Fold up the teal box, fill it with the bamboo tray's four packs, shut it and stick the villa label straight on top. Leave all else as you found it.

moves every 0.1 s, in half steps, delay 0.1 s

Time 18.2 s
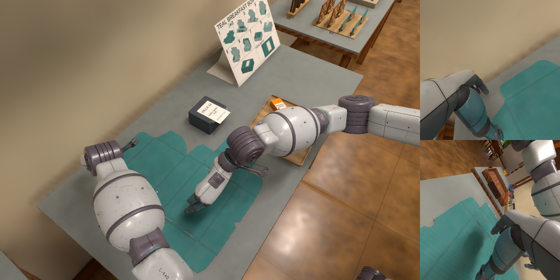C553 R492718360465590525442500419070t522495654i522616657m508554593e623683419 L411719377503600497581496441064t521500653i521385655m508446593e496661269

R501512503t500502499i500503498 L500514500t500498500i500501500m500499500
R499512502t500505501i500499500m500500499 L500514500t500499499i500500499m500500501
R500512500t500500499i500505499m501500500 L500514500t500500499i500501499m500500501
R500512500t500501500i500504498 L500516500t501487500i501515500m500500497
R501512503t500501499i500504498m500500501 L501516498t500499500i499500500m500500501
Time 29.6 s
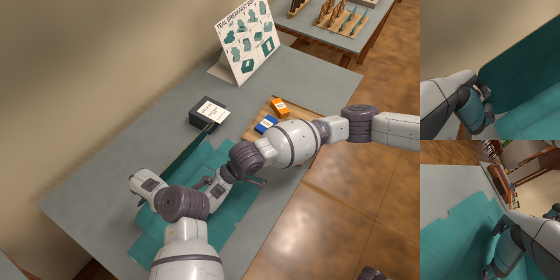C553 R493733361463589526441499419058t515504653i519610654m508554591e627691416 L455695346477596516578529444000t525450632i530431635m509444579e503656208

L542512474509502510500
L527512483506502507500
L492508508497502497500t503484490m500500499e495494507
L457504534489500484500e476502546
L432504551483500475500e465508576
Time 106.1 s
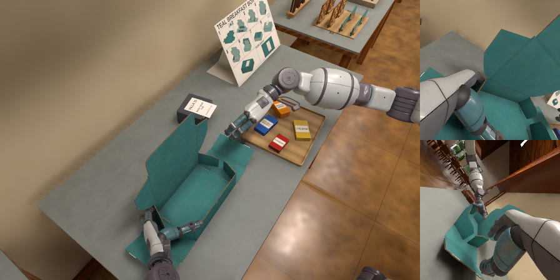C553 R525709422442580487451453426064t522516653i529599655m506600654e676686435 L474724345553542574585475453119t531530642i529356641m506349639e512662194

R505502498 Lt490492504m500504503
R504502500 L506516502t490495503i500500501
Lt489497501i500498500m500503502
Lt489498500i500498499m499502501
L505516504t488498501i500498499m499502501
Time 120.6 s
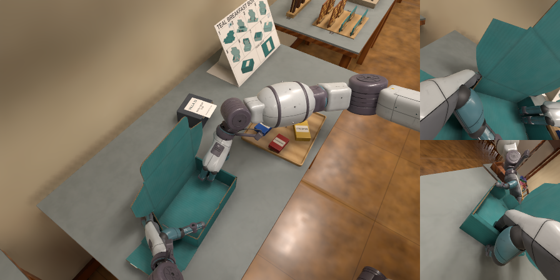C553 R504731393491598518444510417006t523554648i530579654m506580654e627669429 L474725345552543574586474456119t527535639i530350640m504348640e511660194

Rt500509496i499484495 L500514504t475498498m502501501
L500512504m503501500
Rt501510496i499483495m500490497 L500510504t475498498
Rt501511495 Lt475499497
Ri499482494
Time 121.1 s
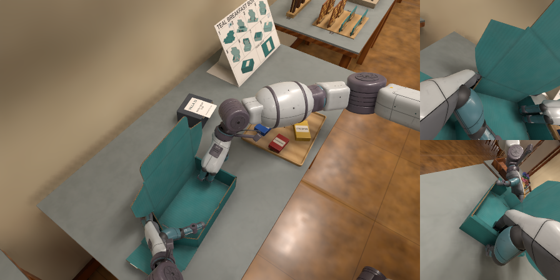C553 R503730393494598521444514419005t523554648i530579654m506580654e626668429 L474725345551544574586475455119t528535640i530350640m506349641e511659194

R496508518505502498500t501512494i499481494m501489496
R482502505514500493500 Lt476500496
R470498494521498487500
R475498493514496493500t501514494 L501514503
R489500500497498503500t502519492i499482494m500490497 Lt478500496
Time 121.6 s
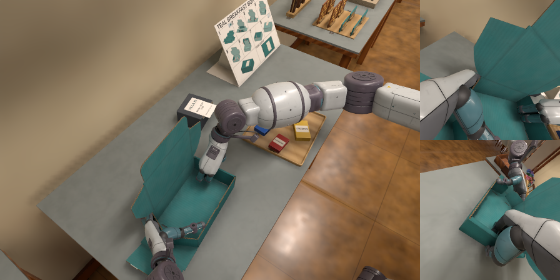C553 R501730392498596527445522419006t523551649i530576654m506578653e621665427 L474725346551543574586475456119t525536639i530350640m506349641e511659194

R499500508484498511500t502521492
R500502511477496514500t502522491m500492498e536526511 Lt477499497i501500500
R500506511473494517500 L502512505t476500496
R498508510471494516500 L502510505t476501496
R498508510473496517500t502519491m500490496
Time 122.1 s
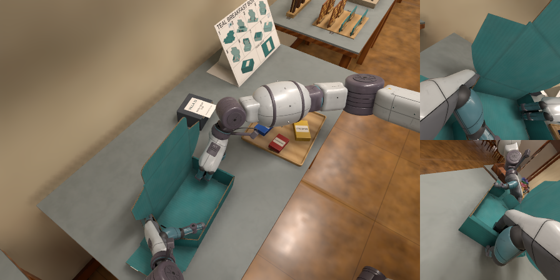C553 R500730392489598515448508415004t523552649i529576654m506577654e625669428 L474725345551545574586476455119t526537639i530349639m506349641e511658194

R499506508477498514500 Lt475501495i500501500
R497506503497500503500 Lt476502495
R494504498517504490500t503517493i500481493m501489496
R492504492532506481500 L506512502t479503495
R492506492532508481500e455446498 Lt480504494
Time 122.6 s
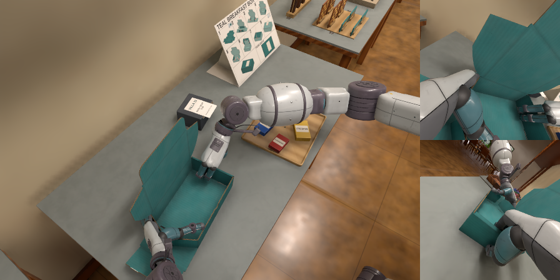C553 R500730392484598506449497414003t522553648i529576654m506578654e629674428 L474724345551542575586474456119t522537638i530350639m506349641e512660194

R494506498523506488500 L506514502
L506514502t478505493
Rt503521491i500483494m500491497 Lt481506492
L506514502t481508492i500500501
Lt481509490
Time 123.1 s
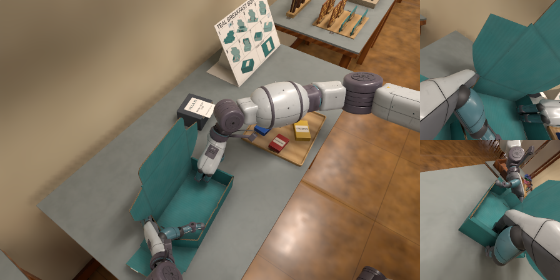C553 R500730392493597522447515417005t523551650i529575654m506577654e622666428 L474725346551542575586474456119t523539638i530350639m506349641e512660194

R497504501507502494500 L506514501t487509490
R496500498518504488500 Lt486509490
R496498498517504490500 L509512500t485510489i500501500
R497500503503502499500 L506512501t486508489
R500504509488500508500 L506514501t490508489
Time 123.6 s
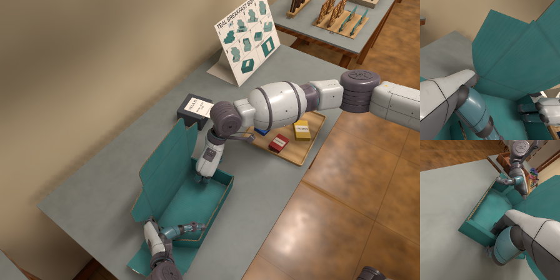C553 R500729391498596529447524419005t523550650i530575654m506577654e619663426 L474726346551542575586475456119t526543635i530350640m506349641e512661194

R503506512479498513500 Lt496508489
R503506512477496514500 L506512502t492508490m498500500
R503508512472496514500 L504514502t490507491
R501506513471496516500 Lm497500500
R501506513473496517500 L504514502
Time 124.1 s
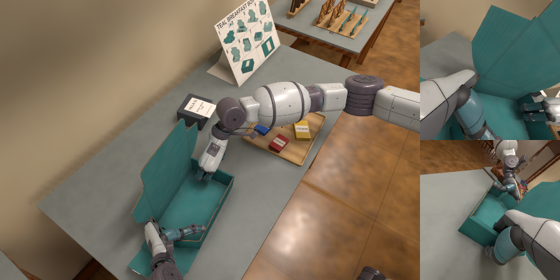C553 R500730391488598513448505415004t523552650i530575654m506577655e626670428 L474727346551543575586476455119t528546629i530350640m508350640e512662194

R500506509487498510500 L504516502
R497506503509504495500e493484506 Lm496500500
R493506497526506485500t502518492m501489495
R491506496533508479500 Lm495499501
R494506499527508483500
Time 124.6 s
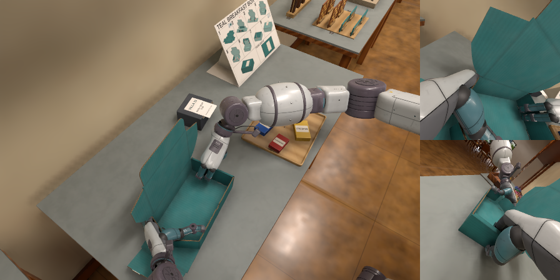C553 R500730392486598510449501414004t523553649i530576654m506578655e627672428 L474727346551543575586476455119t528546629i530350640m508350640e512662195

Lm494498501
R498506506505502498500 Lm494498500
Rt503520490 Li500499500
Lm493497499
R498506506503502497500 L506516501
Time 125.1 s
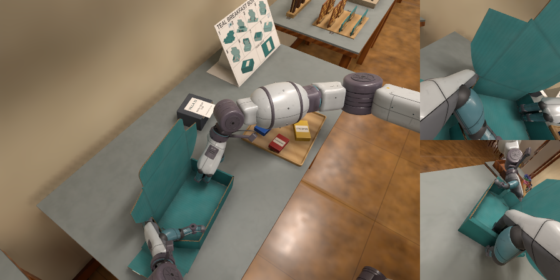C553 R500730391493597521447514417005t523552650i530576654m506578655e622667427 L473727346550543575586476455119t528546629i530350640m507350641e512662194

R497502503512504492500
R494500499521504487500 Lt489505494i500501500m493497499
R495500502511502494500e482476496
R498500506497500503500 Lm493498499
R502504512484498511500t503523489i500485494m500492497 L504516502
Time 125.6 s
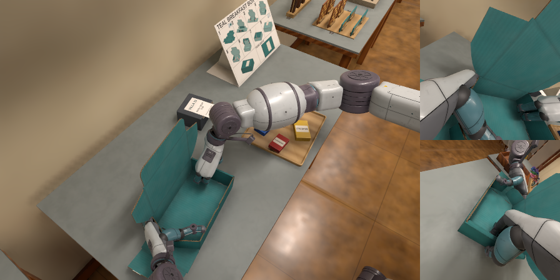C553 R499729391498596529447524419005t523550650i530575654m507577654e618663426 L474726345551543575586477455119t528546629i530350639m506349641e512662194

R503504514477496514500
R501506513473496517500 Lm494498499
R502506512471496516500
R502506512473496517500
R500504511477496514500
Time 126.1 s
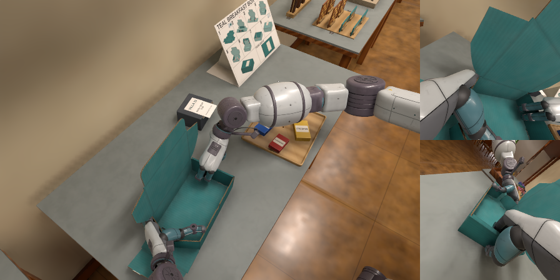C553 R500730392486599510448502414004t523552649i531575654m506577654e627671428 L474726346551543575586477455119t527546629i530350639m505349640e512662194

R496504505497500503500t502519491i499483494m500490496 Lt489505494
R494504499518504488500
R492504494532508481500e457444503
R492506494532508481500 Lt489505494m495499499
R494506499523506488500
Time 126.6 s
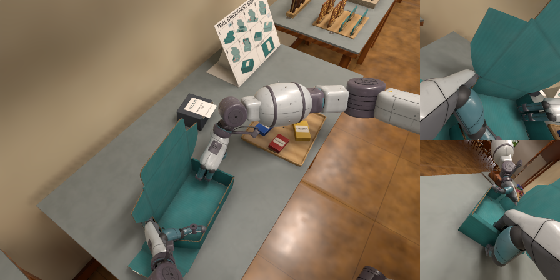C553 R500730392486599509449501414004t523553648i531576654m506578654e626670428 L474726346551543575586477455119t527546629i530350639m505349640e512663194

hold
Lm495498500
hold
Rt503522490i499484494m500491497
L499512497
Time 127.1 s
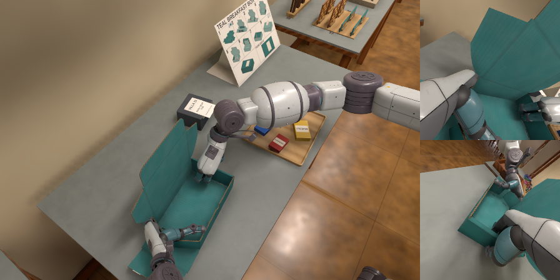C553 R500730391493597522447515417005t523551649i531575654m506577654e622666428 L474726346551543575586477455119t527546629i530350639m506349640e512663194

L492504492
L488500488t488505494
hold
R501504507 L498504499t491505494
R505502513500504500500 L502504505500502500500m499499500
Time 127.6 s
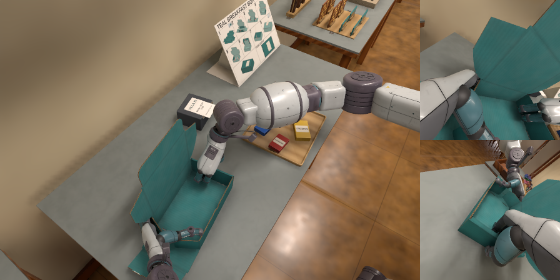C553 R500730391493597522447515417005t523551649i530575654m506577654e622666428 L472725344552542574586476454119t523545629i530350639m503348640e513662193

R511502520497504501500 L503502508499502497500t492505494
R512502523497506503500 L504500511500504496500m501500500
R514502519 L506500511500504496500
R513502516497504501500 L504498511500504496500m501501500
R512502518497506501500 L502496510498502495500t503501499i500500499m502500498
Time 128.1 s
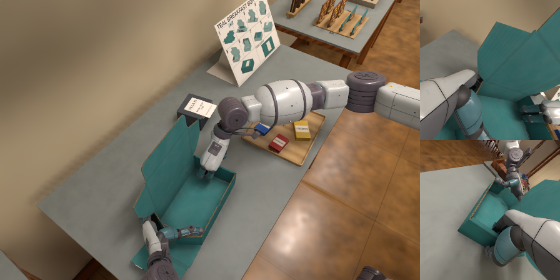C553 R502730395492598520444512418005t523551649i530575654m506577654e626667430 L473725346554542573584473454119t516545629i530350639m504348640e512662195

R512502518497506503500 L502494510498502495500t505494505i500504501m502502499
R511502514 L502494510498500495500t505493506i500503501m501501499
L505496509496500494500t503490508i500505502m500503501
R502502501500502500500 L502496505t502499501i500494497m500496499
Lt501500500
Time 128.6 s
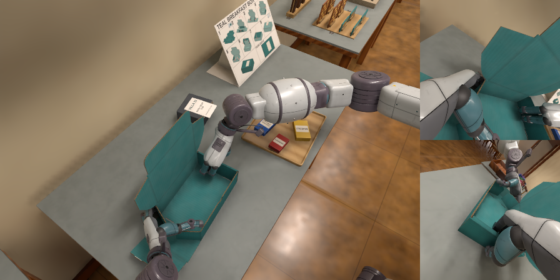C553 R505730398492598518442510419005t523551649i530575654m506577654e631668431 L474723348556541572583467454119t520536636i530354641m506351639e511662197

L500502500
hold
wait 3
L503498499
hold
hold
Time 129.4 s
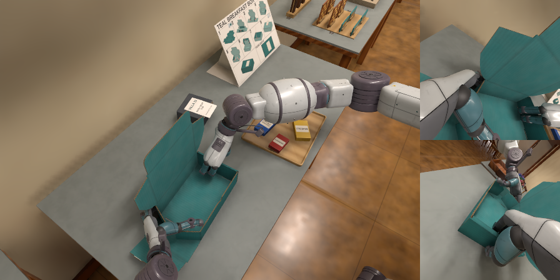C553 R505730398492598518442510419004t523551649i530575654m506577654e631668431 L474723348556541572582467454119t521538635i530347637m506346638e510661197

hold
L505496493499496497500
L512490488499492497500t500500501m500501500
Rt504523490i499485495 L516488483500490500500
L516490483502492505500
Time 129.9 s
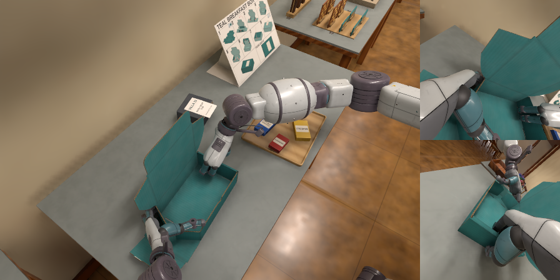C553 R505730398492598518442510419004t523551649i530575654m506577654e631668432 L476722347554541574584466457119t521537636i530347637m506346638e511658195

L514504489506496511500
R499502502 L509514493510500517500
L506516496507500514500
hold
hold
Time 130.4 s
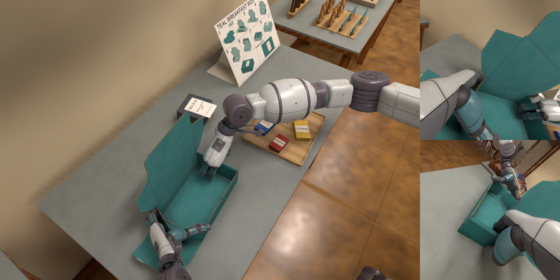C553 R505730397492598518442510419005t523551650i530575654m506577655e631668431 L478723344548542577588477458119t523538636i530347637m506346638e512656191

hold
Lm500501501
L500506500t498500501
L499510502
L501512503
L502510501t496499500m500501500
L500510500t494498501m500501500
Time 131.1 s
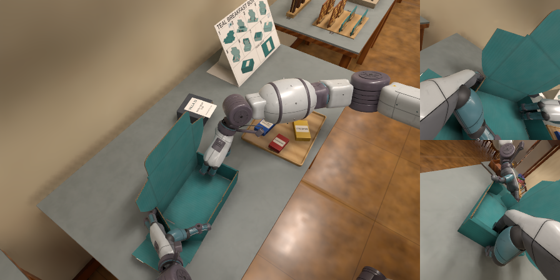C553 R505730398492598518442510419005t523551649i530575654m506577655e631668431 L478724344548542577588476458119t525539636i530347637m506346638e512657191

L500512500
Lt492497501
hold
Lt490496502m499501500
Lt490495502
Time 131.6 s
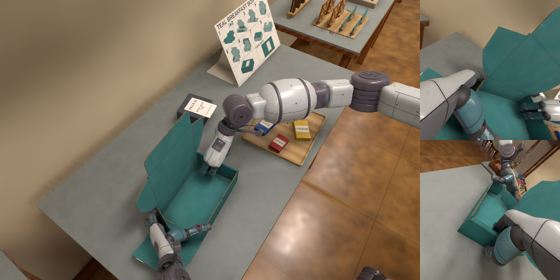C553 R505730398492598518442510419005t523551649i530575654m506577655e631668431 L478724344549542576587475458119t526540635i530347637m506347638e512657192

Rt505523489i499485495 Lt489495502
R499502502502500501500 L502510501t488495502
R495500502503496512500 L502512501t488494503
R490496502505490524500t505521491i500486495 L502514501t487494503
R489494504507488529500t505518492i500488496m500492497e535512511 Lm499502501
R488492503508488532500t504515494i500491497m500493497e535512511 Lt486493503
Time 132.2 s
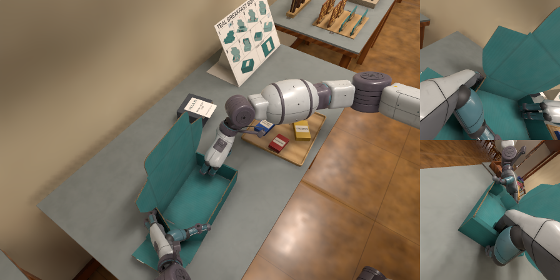C553 R504730398484597519444507417005t523551649i530575654m506578655e633670432 L478724344549542576587474458119t525539636i530347637m506346638e512657192

R488494503510490533500t503511496i499493498m500494498 Lt485492503
R489498504512492533500t503510496i499494498m500495498
R489498504513496534500 L503514503t484491503
R491502505516498533500t503513495i500492497m500494497 Lt484491504
R491502507518500534500t503517493i500488496m500491496 Lt483491504i500501501m500502502
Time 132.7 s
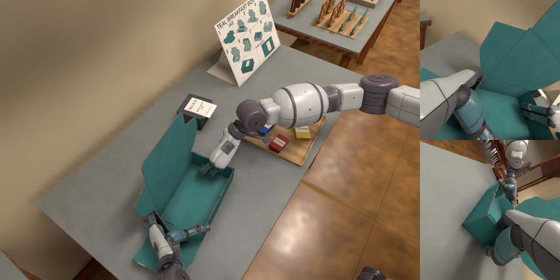C553 R501729398459588524450500413005t523552649i530576654m506578655e642674434 L477724344549542577587473459119t525540635i530346637m505346638e512656192

R492502508519500532500t504520491i499486495m501490496 L506512507t482490504
R492502509517502531500t504521490i499484495m501488495 Li500502501
R492504509517502531500 Lt481490504m500503501
R492510508515502526500 Lt481490504
R495512507511502520500 Li501503501
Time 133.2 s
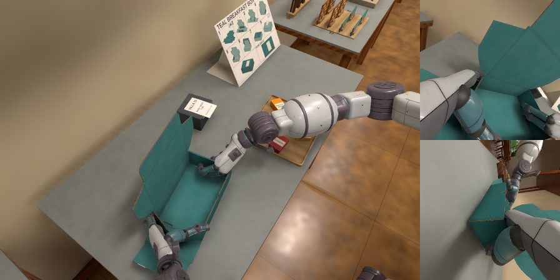C553 R498728399436568536451500413004t524553649i530576654m506579656e651681433 L477724343548542577588473460119t524539636i530346636m505346638e512656192

R495514507508502517500 Lt481490504
R497516507508502517500 Li500502501
R497520507510502517500 L507512505m500504501
R494528508514502519500 Lt482489504i499500501m499504501
R494534508515502520500t501517492i499481492m500487494 Lt482489504
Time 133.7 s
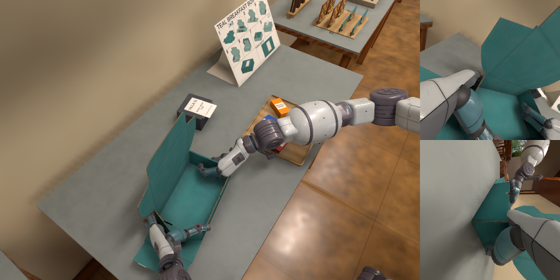C553 R499729399429559539451499413004t524553649i530576654m506579656e655686431 L478724344547543577588475460119t523538636i531348637m507346638e512655192

R494538508515502522500
R494542508515502522500 L501518507m497505502
hold
R493544510515502520500 L501516507
Li499501501m496505503
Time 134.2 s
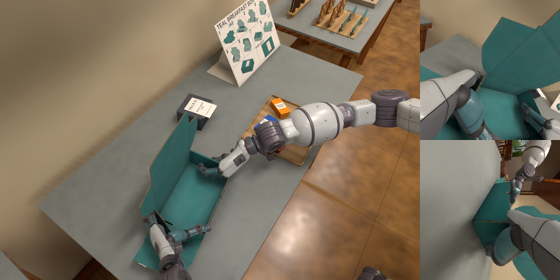C553 R499728399428556540451499413004t524552649i530575654m506578655e656687431 L478723343547543577588475460119t521538636i530347637m508346637e512656192

L501514507t484489505
Lm496506503
hold
hold
R492538508509502515500
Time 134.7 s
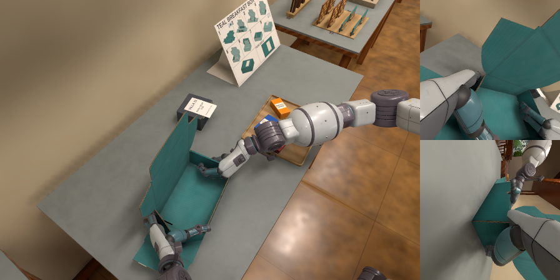C553 R499728399428557540451499413004t524552649i530575654m506578655e656687431 L478723343547542577588476459119t521538636i529347637m506345638e512656191

R492532508503502503500 Li500502500m497506502
R492526508501500498500 L500512509500500500500t485490503i500501499m497505501
R495518507502500496500e496496500 L502502510501494498500i501500499
R498512506500502496500e493492501 L506494511502490496500m500505500
R498506504497502492500e489488504 L504490506502486496500t489492502i501499499m501505500
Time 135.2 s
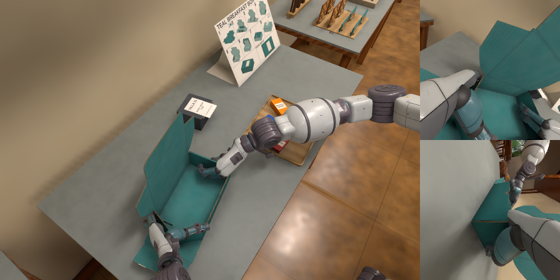C553 R498730399433564537451500413004t523552649i530575653m506577655e653683433 L477723345548542577588471462119t515536636i529347636m502345637e511654192

R499500502493500486500 L491486492499486497500t493494501i500499499m502505500
R498492499489500480500 L475478472494490498500t499497501m503504501
R498492499492500483500 L460470446491496500500t503500500i500499500
L460468430486502503500t511506498m502500500
Rt501519492i499483494m501490496 L469466426481508509500t511507497m501497499
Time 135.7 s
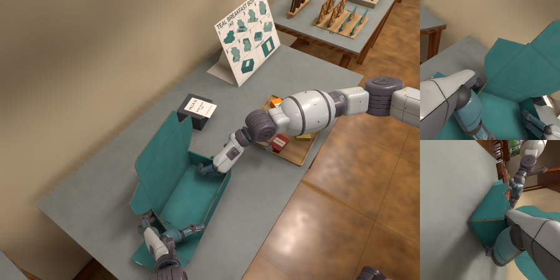C553 R498729399442575533451500413004t524551649i530574653m506576654e648677435 L473718338543544579589466470119t510532637i530345635m505349637e512648188

L482462436476510516500t509506497m500496499
Rt501520491i500481493 L492462448477512518500
L494466458479510517500m500498500
L496482474487506510500
hold
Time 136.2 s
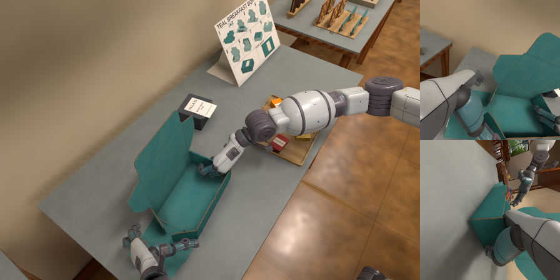C553 R498729399442574533451500413004t524551649i531574654m506576654e648677435 L469709323542563566591472469119t521539634i530345635m506345636e516637180

hold
hold
hold
hold
R501500498
R503500499
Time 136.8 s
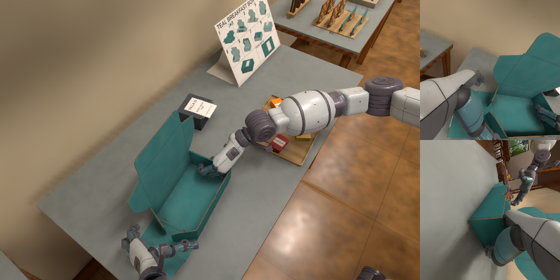C553 R498729399442574533451500413004t524551649i531574654m506576654e648677435 L469709323542564565591472469119t521539634i530345635m506345636e516636179

R503500499
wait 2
Lt500500501i500501501
Lt500495506i500506507m500504504
Lt501488511i500512511m500510509
Lt499481514i500519514m500517514
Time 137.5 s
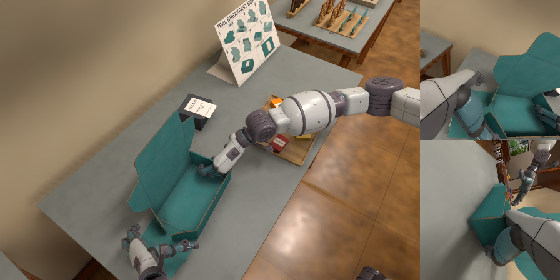C553 R499729399442574533451500413004t524551649i531574654m506576654e648677435 L469709323542564565591471469119t521537636i530347638m506345637e516636179

Lt499482511i500519511m500519513
Lt503487507m500515509
Lt501494503
Rt500521492m500491497 Li500502501
Lm500501500
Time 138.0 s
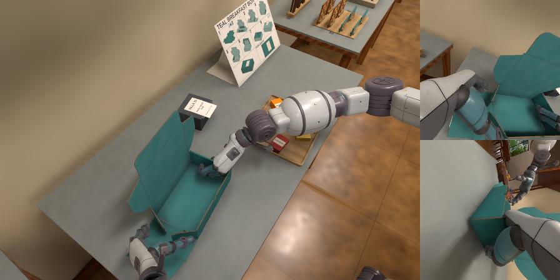C553 R499729399442574533451500413004t524551649i531574654m506576654e648677435 L469709323542564565591471469119t523515652i530369653m506369654e516636179

L500496500499506506500t499498501i500503502
L497488501499514517500t499498501m500503500
R505502498500502500500 L497482503500520526500t499495501i500505501m500504500
R514502497500506500500 L496480505499524528500t500496501m500505500
R521502496500510500500 L496480505501524527500t500495501i500502500m500505500
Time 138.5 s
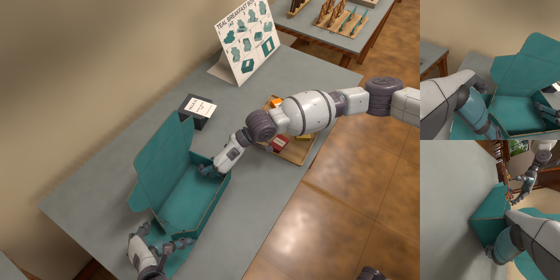C553 R499729399442574533450500413004t524552650i531575654m506576655e649677435 L468707323541568561590480462117t521511653i530375655m506372655e516636179

R523502497500510500500 L496480505501524527500m500504500
R523504497500510500500 L497482503501524529500t500495500m500505500
R522502499500510500500 L497480503501524529500
R523502497500510500500 L497480503500524526500t500496500i500499498m500505500
R523502497500510500500 L497480503500524526500i500493498m500501500
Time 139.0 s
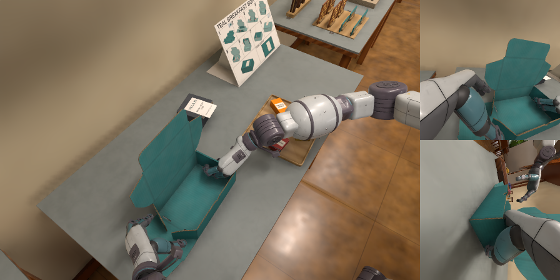C553 R505730398445574538443500418004t524552650i531575654m506576655e654681434 L467703324535577553582502443102t522504653i529382657m506379655e516635179

R519502497 L496482505501524529500t500489501i500501500m500504500
R509500500500504500500 L497482503501522529500t500498500i500497499
R502500501 L497482503501522527500t500498499i500503499m500505500
L497482503501524527500t500499499i500504499m500505500
L496482505500524526500t500497500i500508500m500505500
